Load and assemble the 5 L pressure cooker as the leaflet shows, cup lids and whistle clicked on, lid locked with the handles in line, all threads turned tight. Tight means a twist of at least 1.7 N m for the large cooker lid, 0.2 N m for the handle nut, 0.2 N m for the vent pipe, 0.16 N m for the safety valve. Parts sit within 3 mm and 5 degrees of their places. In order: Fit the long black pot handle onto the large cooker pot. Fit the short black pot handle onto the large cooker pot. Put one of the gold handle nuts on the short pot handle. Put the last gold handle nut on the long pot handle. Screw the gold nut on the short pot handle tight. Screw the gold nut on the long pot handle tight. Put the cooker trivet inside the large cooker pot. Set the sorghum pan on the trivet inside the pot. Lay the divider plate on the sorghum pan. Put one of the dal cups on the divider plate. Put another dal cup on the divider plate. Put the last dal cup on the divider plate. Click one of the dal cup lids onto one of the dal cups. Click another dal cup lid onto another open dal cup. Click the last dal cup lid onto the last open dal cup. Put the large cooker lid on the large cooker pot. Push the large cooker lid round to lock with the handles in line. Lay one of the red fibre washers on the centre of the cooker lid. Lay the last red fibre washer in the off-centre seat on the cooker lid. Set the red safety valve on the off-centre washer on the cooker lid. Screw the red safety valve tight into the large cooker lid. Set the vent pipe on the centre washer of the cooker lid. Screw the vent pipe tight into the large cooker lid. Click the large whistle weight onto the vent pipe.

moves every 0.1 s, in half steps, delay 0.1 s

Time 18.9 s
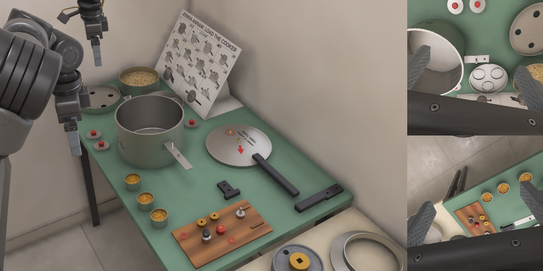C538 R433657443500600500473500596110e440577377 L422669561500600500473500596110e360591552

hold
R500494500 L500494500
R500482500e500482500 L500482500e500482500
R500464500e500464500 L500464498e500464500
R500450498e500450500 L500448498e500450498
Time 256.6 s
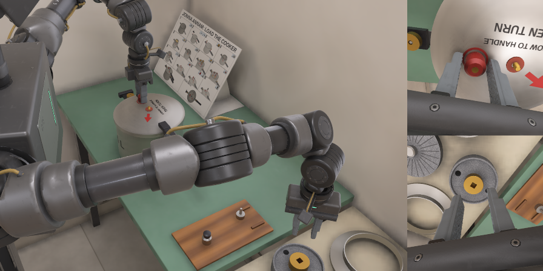C538 R566701413500600500403500523031e510616385 L457704554500600500560500420033e412617591

L500500500500386500500
L500500500500384500500
L500500498500384500500e500498500
L498500500500386502500
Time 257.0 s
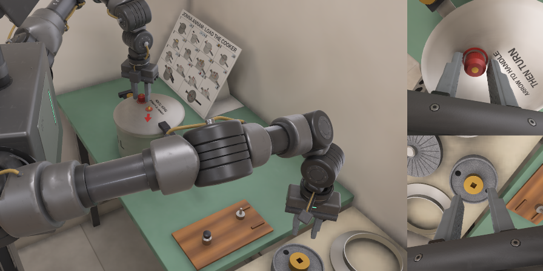C538 R566701413500600500403500523031e510616385 L457704554501600500599499485033e412617591

L500500500500386502500
L500498500500386500500
L500498500500386500500e498498500
L498500498500384500500
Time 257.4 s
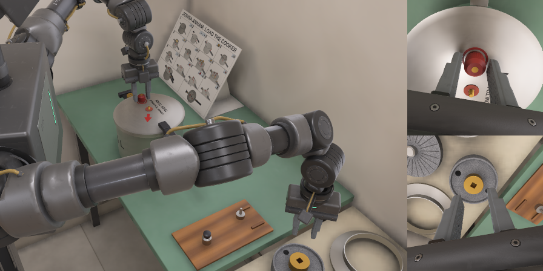C538 R566701413500600500403500523031e510616385 L457704554500600500587500549033e413617591

L500500498500384500500
L500500500500384500500e502496498
L500500500500390500500
L500500500500406500500
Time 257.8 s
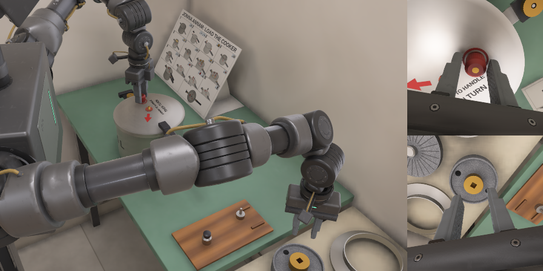C538 R566701413500600500403500523031e510616385 L457704554500600500527500596033e413617591

L500500498500430500500
L500500500500460500500
hold
hold
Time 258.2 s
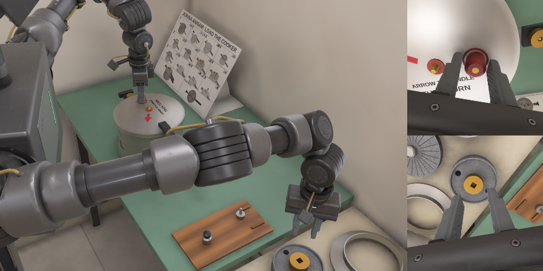C538 R566701413500600500403500523031e510616385 L457704554500600500486500599033e413617591

L500498500500502500487
hold
L500500500500500500500
hold
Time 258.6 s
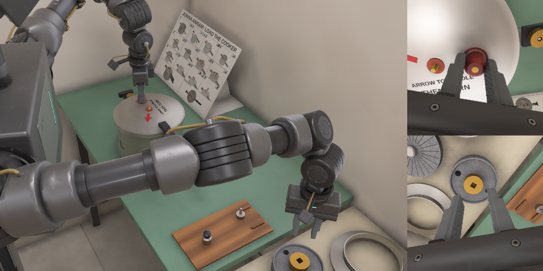C538 R566701413500600500403500523031e510616385 L457704554500600500486500599025e413617591

hold
L500500498500500500494
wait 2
L500500498500522500500
L500500498500546500500
L500500500500578500500e498496500
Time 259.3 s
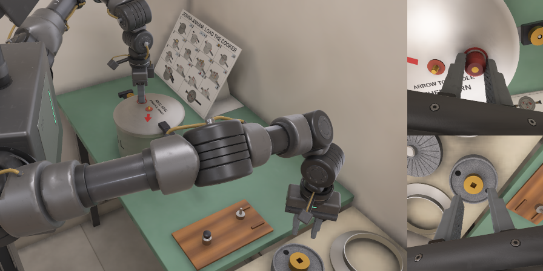C538 R566701413500600500403500523031e510616385 L457704554500600500499500600025e413617591

L500500500500600500500
L500500500500612500500
L500500500500614500500e500500500
L500500500500614500500
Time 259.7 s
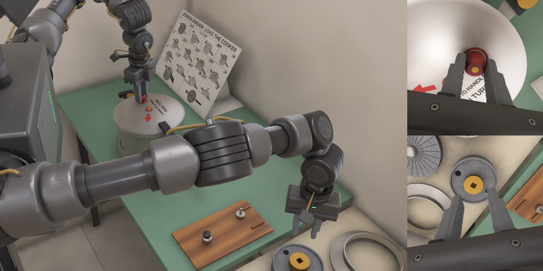C538 R566701413500600500403500523031e510616385 L457704554500600500564500577025e413617591

L500500498500616500500
L500500498500614500500e498500502
L500500500500614500500
L500500500500616500500
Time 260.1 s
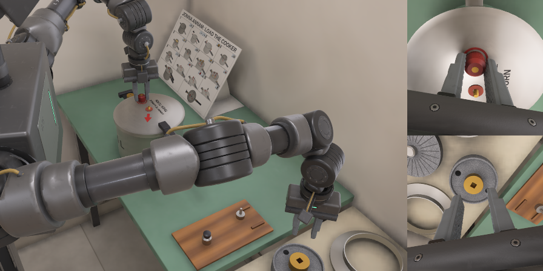C538 R566701413500600500403500523031e510616385 L457704554500600500598500520025e413617591

L500500500500616500500e500498500
L500500500500616500500
L500500498500614500500
L500500498500616500500e498502502
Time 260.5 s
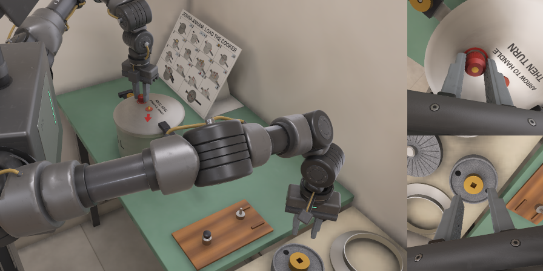C538 R566701413500600500403500523031e510616385 L457704554500600500584500446025e413617591

L500500500500616500500
L500500498500614500500e500498500
L500502498500614500500
L500502498498616500500e498498500
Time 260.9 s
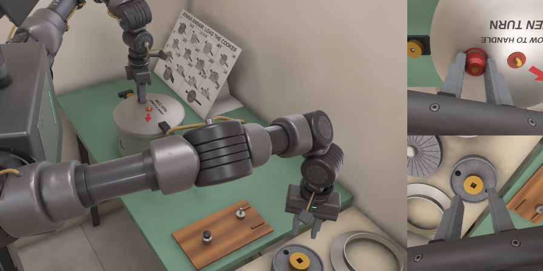C538 R566701413500600500403500523031e510616385 L457704554500600500522500402025e413617591

L500502500498616500500
L500502498500616500500
L500502498500614500500e498500502
L500502498498614500500
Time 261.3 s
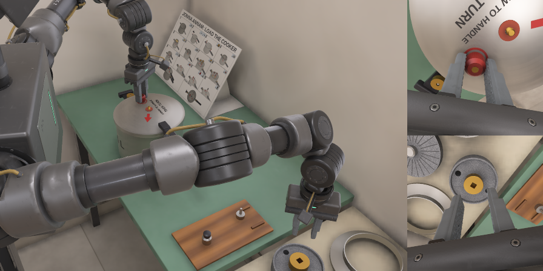C538 R566701413500600500403500523031e510617385 L457704554500600500447500415025e413617591

L500502498498616500500
L500502498500614500500e498502502
L500502498500612500500
L500502498500594500500
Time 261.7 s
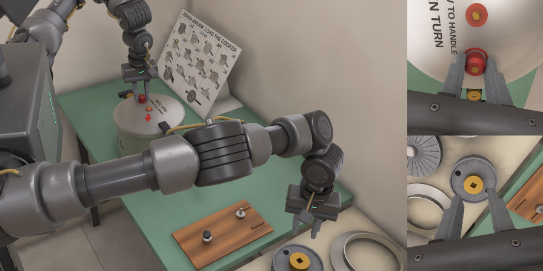C538 R566701413500600500403500523031e510616385 L457704554500600500403500475025e413617591

L500502498498570500510e498498500
L500500498498540500508
hold
L500500500
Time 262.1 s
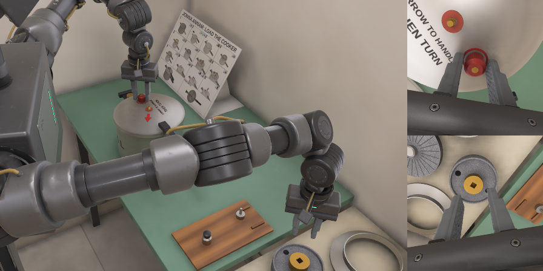C538 R566701413500600500403500523031e510616385 L457704554500600499401500517033e413617591

L500500500500496500500
L498500500500478500500
L498500500500454500500
L500500500500424500500
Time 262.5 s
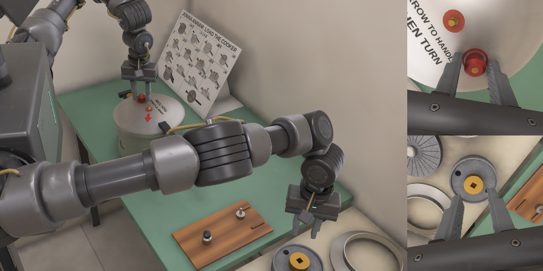C538 R566701413500600500403500523031e510616385 L457704554500600499400500504033e412617591

L500500500500402500500e502498498
L500500500500390502500
L500500500500386500500
L500500500500386500500e502498498
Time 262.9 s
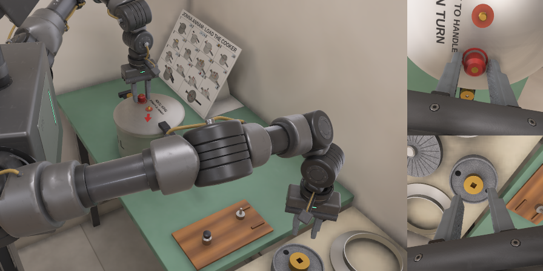C538 R566701413500600500403500523031e510616385 L457704554500600499416499446033e412617591

L500500500500384500500
L500498500500384500500
L500498498500386500500
L500500500500384502500e502496500
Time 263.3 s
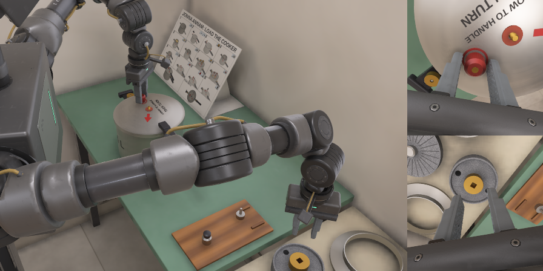C538 R566701413500600500403500523031e510616385 L457704554500600499477500403033e412617591

L498500500500384502500
L500500500500384500500
L500500498502384500500e502498500
L500500500500386500500
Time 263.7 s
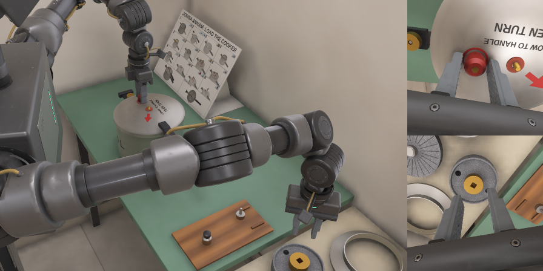C538 R566701413500600500403500523031e510616385 L457704554500600499552499414033e412617591

L500500500500384500500
L500500500500384500500e500498500
L500500500500386502500
L500498500500386500500
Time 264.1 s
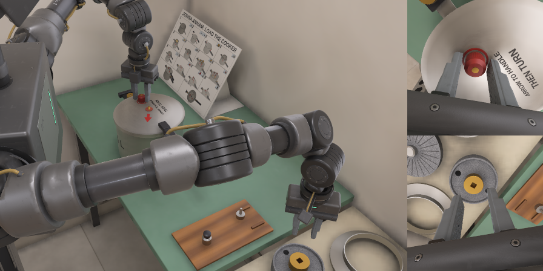C538 R566701413500600500403500523031e510616385 L457704554500600500597500475033e412617591

L500500498500386500500e498496500
L498500498500384500500
L500500500500384500500
L500498500500386500500
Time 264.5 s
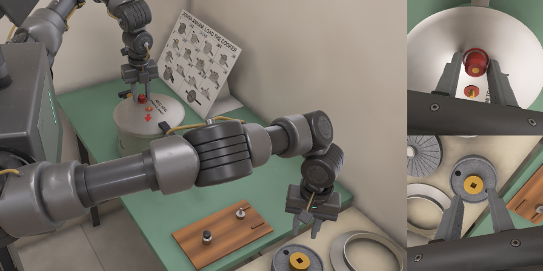C538 R566701413500600500403500523031e510616385 L457704554500600500587500550033e413617591

L500500500500386500500e500498500
L500500500500384500500
L500500500500388500500
L500498500500406500500
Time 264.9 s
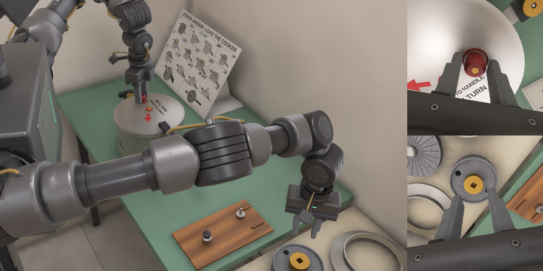C538 R566701413500600500403500523031e510616385 L457704554500600500528500596033e413617591

L500500498498430500500
L500500498498460500500e500494498
hold
hold
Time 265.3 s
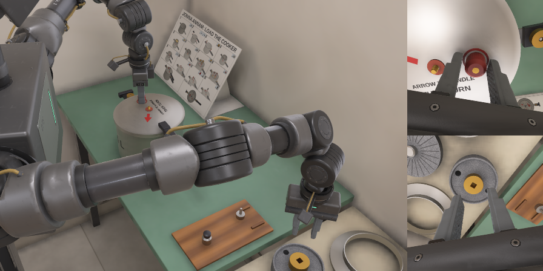C538 R566701413500600500403500523031e510616385 L457704554500600499486501599033e412617591

L500500500500500500487
hold
hold
hold
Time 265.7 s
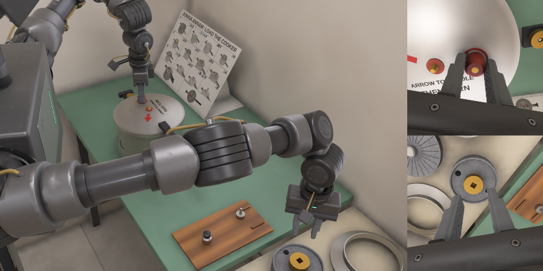C538 R566701413500600500403500523031e510616385 L457704554500600499486501599025e412616591

hold
L500500500500500500494
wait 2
L500500500500522500500
L500500500500548500500
L500500500500578500500
L500500500500598500500
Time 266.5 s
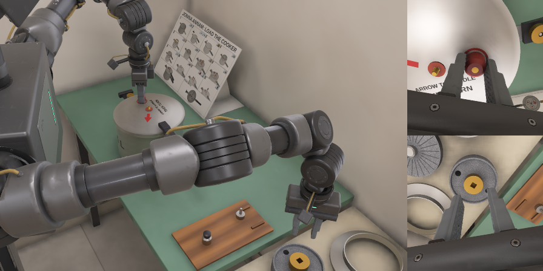C538 R566701413500600500403500523031e510616385 L457704554500600499506501600025e412617591

L500500500500610500500e502498500
L500500500500614500500
L500500500500616500500
L500500500500614498500e500500498
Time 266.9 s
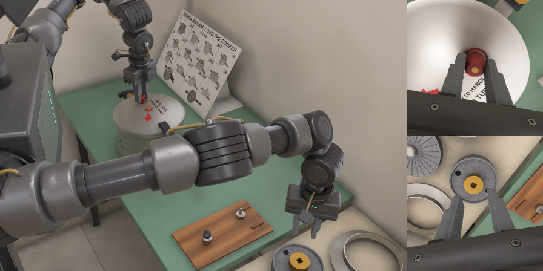C538 R566701413500600500403500523031e510616385 L457704554500600499565501576025e413617591

L500500498500614498500
L500500498500616498500
L500500500500616500500e502502500
L500500500500616500500
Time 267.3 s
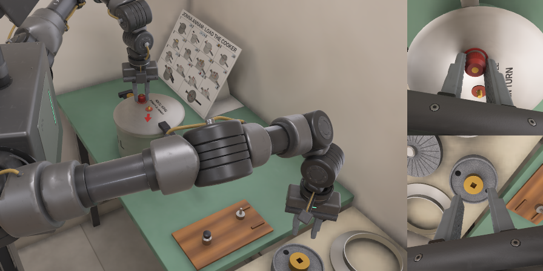C538 R566701413500600500403500523031e510616385 L457704554500600500600500500025e413617591

L500500500500614498500e496500501
L500500498500614498500
L500500498500616500500
L500500498500616500500e498498502
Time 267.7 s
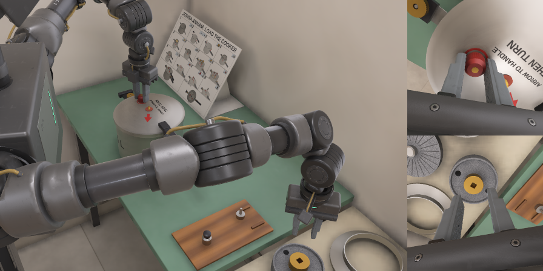C538 R566701413500600500403500523031e510616385 L457704554500600500578500438025e413617591

L500500498500614500500
L500500498500614500500
L500500500498614500500e498502500
L500500498498616500500
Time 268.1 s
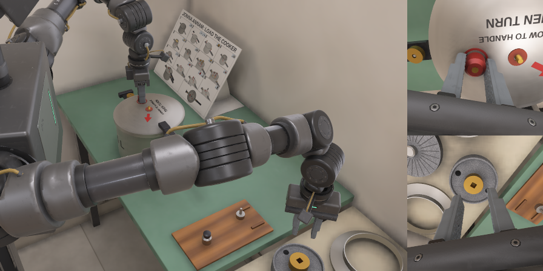C538 R566701413500600500403500523031e510616385 L457704554500600500512500401025e413617591

L500500498500614500500
L500500498500616500500e496496503
L500500498498616500500
L500500498498616500500
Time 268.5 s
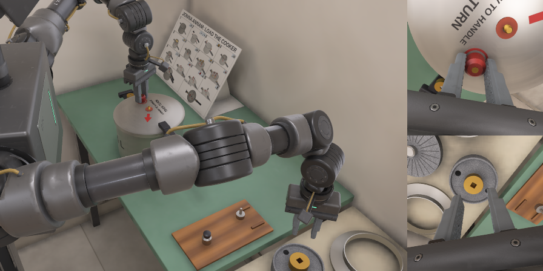C538 R566701413500600500403500523031e510616385 L457704554500600500440500420025e413617591

L500500498498614500500e496502503
L500500498498610500500
L500500498500594500500
L500500498500572500510
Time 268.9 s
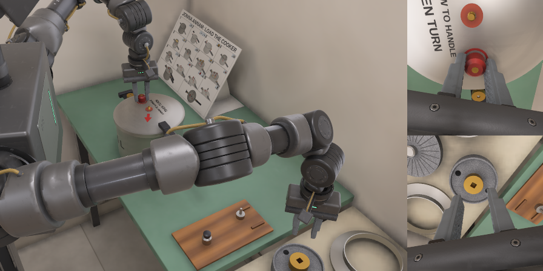C538 R566701413500600500403500523031e510616385 L457704554500600500401500484025e413617591

L500500498500540500508
hold
hold
L500500500500496500500
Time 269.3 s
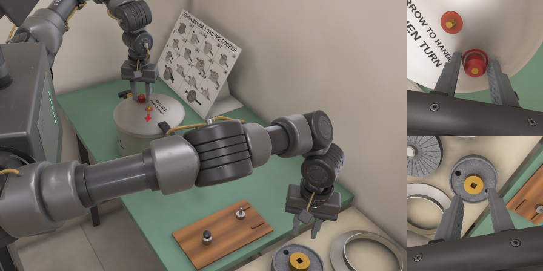C538 R566701413500600500403500523031e510616385 L457704554500600500402500518034e413618591

L500500500500478500500e498494500
L500500500500452500500
L500498500500420500500
L498498500500396500500e498498500
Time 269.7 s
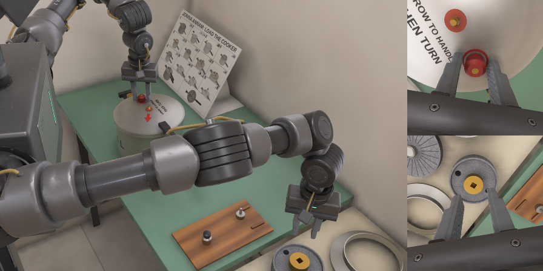C538 R566701413500600500403500523031e510616385 L457704554500600500400500497033e413617591

L498500500500386500500
L500500500500384500500
L500500500500382500500e500500500
L500500500500382500500
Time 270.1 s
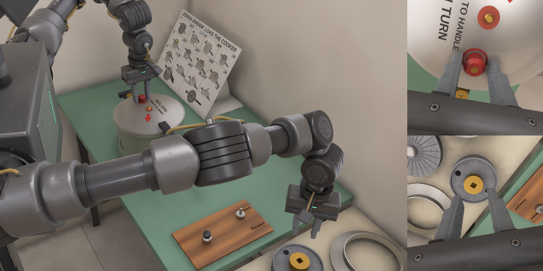C538 R566701413500600500403500523031e510616385 L457704554500600500430500429033e413617591

L500500500500380500500
L500500500500380500500e500498500
L500500500500380500500
L500498500500382500500
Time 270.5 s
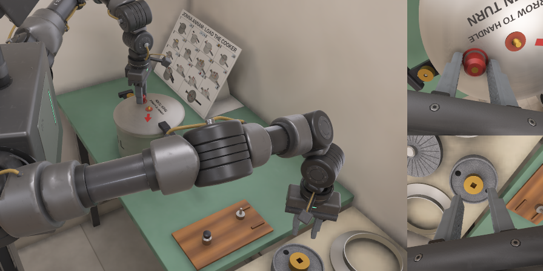C538 R566701413500600500403500523031e510616385 L457704554500600500493500400033e413617591

L500500498500382500500e500498500
L500500500500382500500
L500500500500382500500
L498500500500380500500e500498498
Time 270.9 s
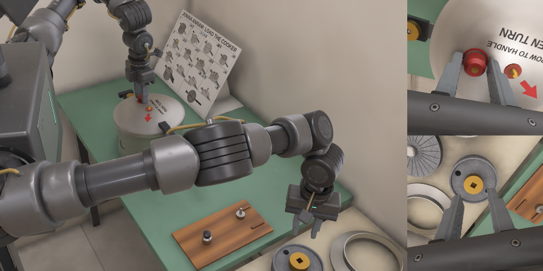C538 R566701413500600500403500523031e510616385 L457704554500600500566500425033e413617591

L498500500500382500500
L500498500500382500500
L500498498500380500500
L500500498500382502500e504496499
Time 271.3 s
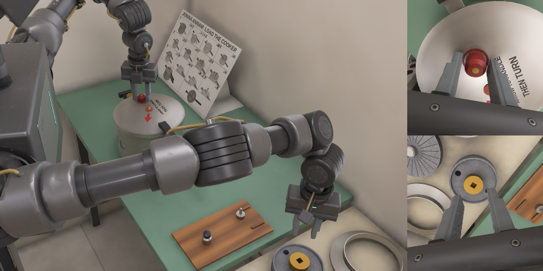C538 R566701413500600500403500523031e510616385 L457704554500600500600500495033e412617591

L500500500500382502500
L500500500500386500500
L500500500500404500500e498498500
L500500500500428500500
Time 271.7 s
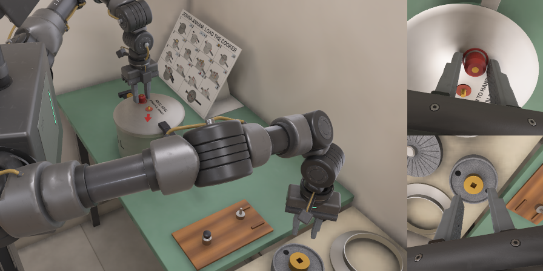C538 R566701413500600500403500523031e510617385 L457704554500600500567500574033e413617591

L500498500500458500500
hold
hold
L500500500500500500467
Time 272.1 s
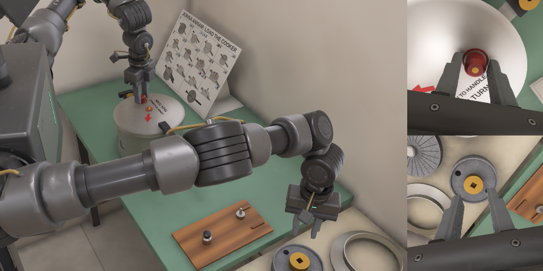C538 R566701413500600500403500523031e510617385 L457704554500600500547500589033e413617591

hold
hold
hold
hold
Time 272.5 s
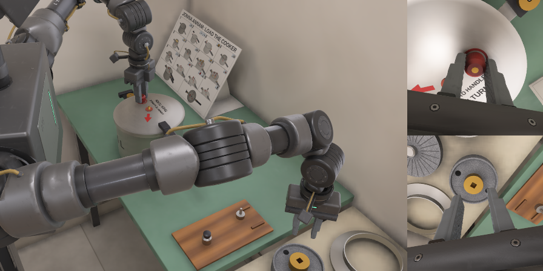C538 R566701413500600500403500523031e510617385 L457704554500600500546500589025e413617591

hold
L500500498500524500500
L500500498500552500500
L500500498500582500500
L500500498500604500500e502500500
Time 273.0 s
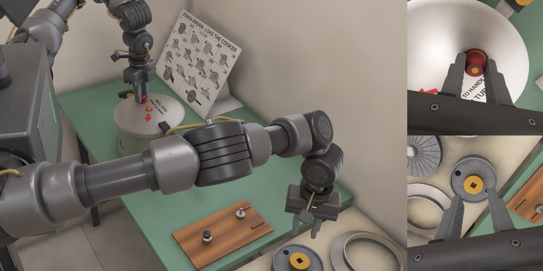C538 R566701413500600500403500523031e510617385 L457704554500600500564500576025e413617591

L500500498500616500500
L500500498500620500500e500496500
L500500498500620500500
L500500498500618500500
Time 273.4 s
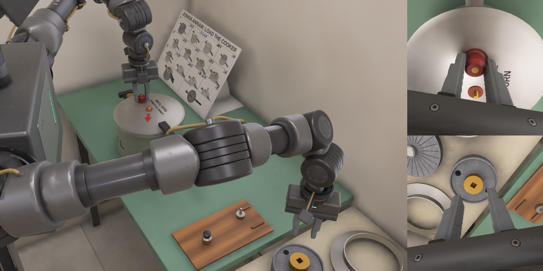C538 R566701413500600500403500523031e510616385 L457704554500600500599500510025e413617591

L500500498500620500500e500498500
L500500498498620500500
L500500498498620500500
L500500498500618500500e500498500
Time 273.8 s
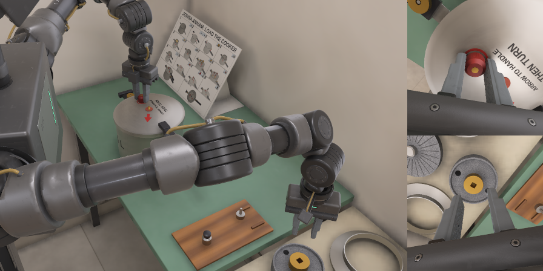C538 R566701413500600500403500523031e510616385 L457704554500600500582500443025e413617591

L500500498500620500500
L500500498500620500500
L500500498498618500500
L498500498498620500500e496500501
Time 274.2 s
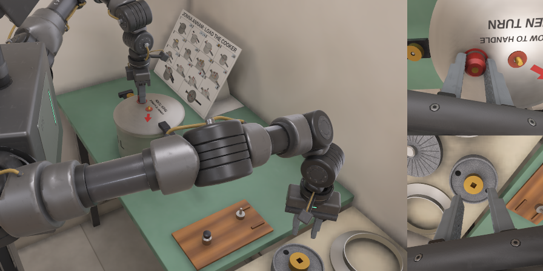C538 R566701413500600500403500523031e510616385 L457704554500600500507500400025e413617591

L498500498500620500500
L498500498500618500500
L500500500498598500500
L500500500498578500500e502498498
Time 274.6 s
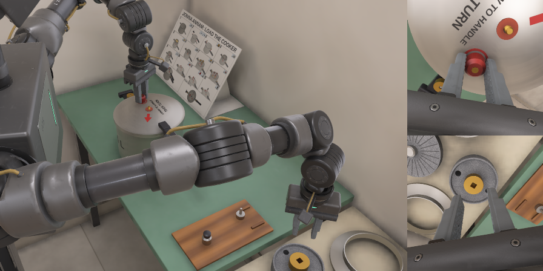C538 R566701413500600500403500523031e510617385 L457704554500600500441500419025e413617591

L500500500500558500500
L500500500500546500500
L500500500500538500500
L500500500500534500500
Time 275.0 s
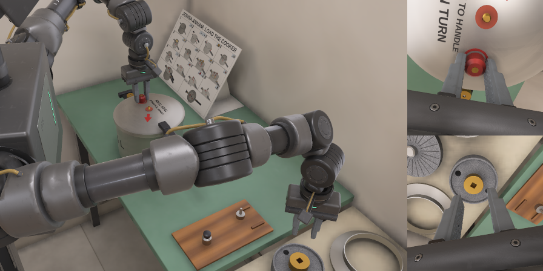C538 R566701413500600500403500523031e510616385 L457705554500600500411500454025e413617591

L498500500500532500500
L498500500500528500500
L500500500500528500500
L500500500500528500500
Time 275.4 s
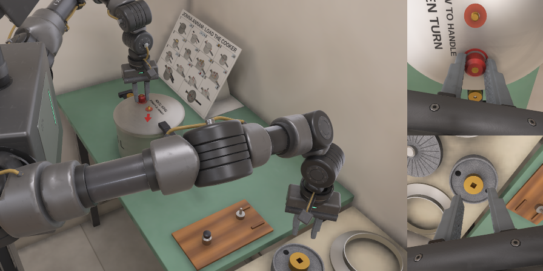C538 R566701413500600500403500523031e510616385 L457705554500600500404500471025e413618591

L500500498500526500500
L500500498500524500500
L500500498500522500500
L498500500500522500500e500494498
